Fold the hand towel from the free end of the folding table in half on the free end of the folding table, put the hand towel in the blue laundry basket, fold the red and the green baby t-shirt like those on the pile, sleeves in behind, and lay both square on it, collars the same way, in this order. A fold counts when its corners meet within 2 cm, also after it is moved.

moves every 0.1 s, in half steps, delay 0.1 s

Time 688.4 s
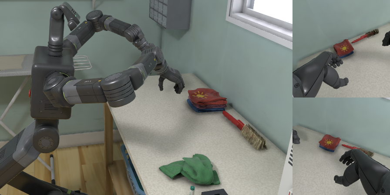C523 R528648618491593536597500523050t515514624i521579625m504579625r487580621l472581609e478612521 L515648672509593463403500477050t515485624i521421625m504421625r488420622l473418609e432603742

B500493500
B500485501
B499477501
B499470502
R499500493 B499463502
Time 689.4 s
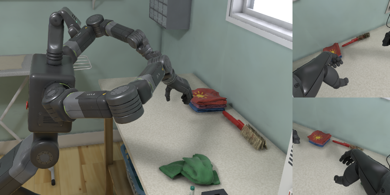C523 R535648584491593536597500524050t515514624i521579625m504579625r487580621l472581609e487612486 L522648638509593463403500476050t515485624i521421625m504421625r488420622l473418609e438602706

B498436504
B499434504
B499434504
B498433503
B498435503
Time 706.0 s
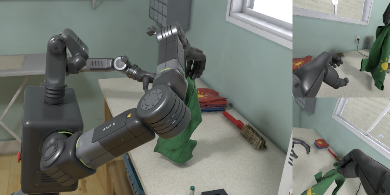C523 R537601538507595530571474565000t515539625i521553626m504550627r487547622l472549609e511587432 L516648597533566433406531485050t515485624i521421625m504421625r488420622l473418609e401635638

R490456510511520497500e476466516 L494476511487498504500
R490456510510518496500e476470516 L494474511489498503500
R492456511510518496500 L494474514487498502500
R492454511511518494500 L496474513487498502500
R492454511513520496500 L496474513489496503500
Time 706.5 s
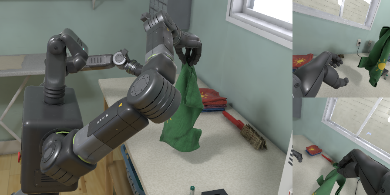C523 R535590542515591537580466549000t514539625i521553626m504550627r487547622l472549609e505579436 L515642600533559427406527479050t515485624i521421625m504421625r488420622l473418609e399635638

R492456511511520497500 L494476511489496503500
R492456511511518497500 L493476513487498502500
R492454511511518494500 L494476514487498502500
R490458510510518496500e471472524 L496476513489498503500
R493472504507512499500 L497484506
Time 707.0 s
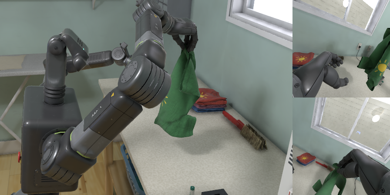C523 R533577547527586543586459529000t514539625i521553626m504550627r487547622l472549609e498572443 L513635605535550421406522473050t515485624i521421625m504421625r488420622l473418609e398636638

hold
hold
L501498496500500500500
hold
hold
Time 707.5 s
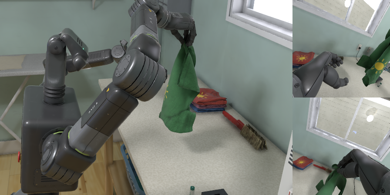C523 R533575547528585544587458525000t514539625i521553626m504550627r487547622l472549609e497571444 L513633605534549420406521473050t515485624i521421625m504421625r488420622l473418609e398635638

R499498499
L500500497
hold
hold
hold
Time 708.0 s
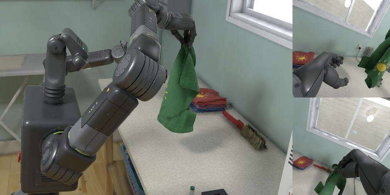C523 R533575547528585544587458525000t514539625i521553626m504550627r487547622l472549609e497571444 L513634605534549420406521473050t515485624i521421625m504421625r488420622l473418609e398635638

hold
hold
hold
hold
hold
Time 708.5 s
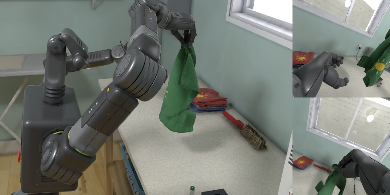C523 R533575547528585544587458525000t514539625i521553626m504550627r487547622l472549609e497571444 L513634605534549420406521473050t515485624i521421625m504421625r488420622l473418609e398635638

hold
hold
hold
hold
hold
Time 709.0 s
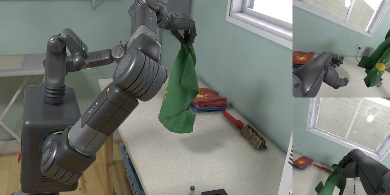C523 R533575547528585544587458525000t514539625i521553626m504550627r487547622l472549609e497571444 L513634605534549420406521473050t515485624i521421625m504421625r488420622l473418609e398635638

hold
hold
hold
hold
hold
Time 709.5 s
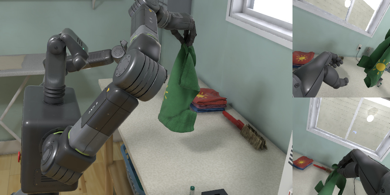C523 R533575547528585544587458525000t514539625i521553626m504550627r487547622l472549609e497571444 L513634605534549420406521473050t515485624i521421625m504421625r488420622l473418609e398635638

hold
hold
hold
hold
hold
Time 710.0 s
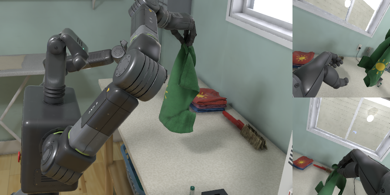C523 R533575547528585544587458525000t514539625i521553626m504550627r487547622l472549609e497571444 L513634605534549420406521473050t515485624i521421625m504421625r488420622l473418609e398635638

L517500483492508503500
L535502470483516506500
L546504461480522506500
L546504461479522504500
L541504464482520504500
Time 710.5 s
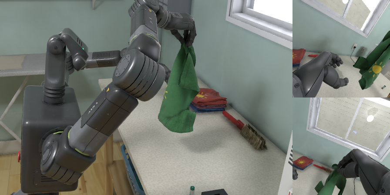C523 R533575547528585544587458525000t514539625i521553626m504550627r487547622l472549609e497571444 L521634598521539410402515484050t515485624i521421625m504421625r488420622l473418609e410630639

L536504466482518504500e562510499
L536502466482518504500e568534499
L541504464480520506500e574548496
L542502463479520504500e579548491
L542508460479520504500e578548486
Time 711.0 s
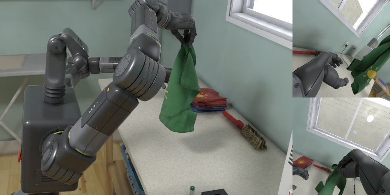C523 R533574547528585544587458525000t514539625i521553626m504550627r487547622l472549609e496571444 L530635591505525403400509498050t515485624i521421625m504421625r488420622l473418609e424635640

L542506460479520507500e578546481
L542504460479522507500e582548474
L542502460479522504500e579544468
L542506460479520504500e577540464
L531502469484514504500e558528470
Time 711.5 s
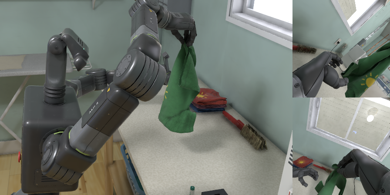C523 R533575547528585544587458525000t514539625i521553626m504550627r487547622l472549609e497571444 L542637580483504402402506517050t515485624i521421625m504421625r488420622l473418609e449649632

L514500483
hold
L496496499500500500500
hold
hold
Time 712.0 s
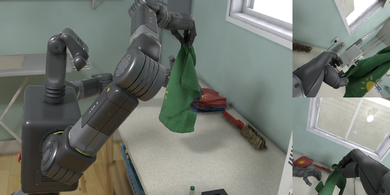C523 R533575547528585544587458525000t514539625i521553626m504550627r487547622l472549609e496571444 L544637579480500402402505520050t515485624i521421625m504421625r488420622l473418609e453650630

hold
hold
L499496496
hold
hold
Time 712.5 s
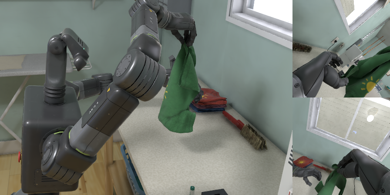C523 R533575547528585544587458525000t514539625i521553626m504550627r487547622l472549609e496571444 L544637578480500402402505520050t515485624i521421625m504421625r488420622l473418609e453650630

hold
hold
hold
R497498497
hold
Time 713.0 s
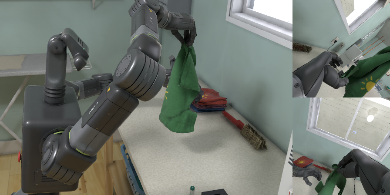C523 R533575547528585544587458525000t514539625i521553626m504550627r487547622l472549609e496571444 L544636578480500402402505520050t515485624i521421625m504421625r488420622l473418609e453650630

hold
hold
hold
hold
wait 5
L496498487
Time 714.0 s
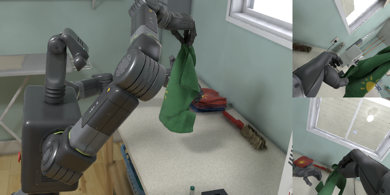C523 R533575547528585544587458525000t514539625i521553626m504550627r487547622l472549609e496571444 L544636578480500402402505520050t515485624i521421625m504421625r488420622l473418609e453650630

L494498477
L493498473e499514499
L493496473e500518497
L494498472e500516497
L494496472e500512497
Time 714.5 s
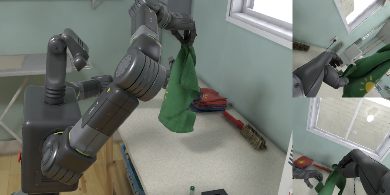C523 R533575547528585544587458525000t514539625i521553626m504550627r487547622l472549609e496571444 L543636572480500402402505520050t515485624i521421625m504421625r488420622l473418609e452653630

L493498473e500512497
L493498473e500512497
L493498473e501512496
L493498473e501512496
hold
